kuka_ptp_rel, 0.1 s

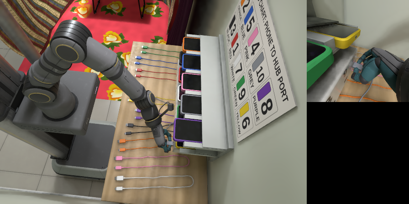R joints -11 33 -11 116 88 -36 9, 540 -110 70, 61 -5 -79, -4 -100 3, 6, tips 13 27 90, 15 52 92, 5 38 53. Torso joints 528. Base. Camera 459 -325 832, -1 46 -89, 99 10 4

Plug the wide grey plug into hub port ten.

PTP_REL {A1 -0.05, A2 -0.19, A3 0.02, A4 0.15, A5 0.08, A6 -0.06, A7 -0.07}
GRIP(6.9)
SET_thumb({thumb_x -0.5, thumb_y -1.1, thumb_z 0.1})
SET_index({index_x 0.1, index_y 1.5, index_z 0.1})
